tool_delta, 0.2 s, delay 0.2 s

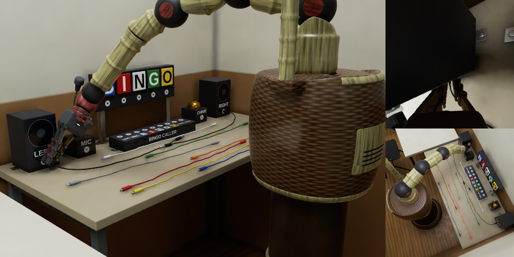R -491 490 1357, -49 76 -43, 49 64 59, 12. Base. Camera 1308, 0 27 96, 100 0 0

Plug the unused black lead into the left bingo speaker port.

R498502502499499500510 B500500500
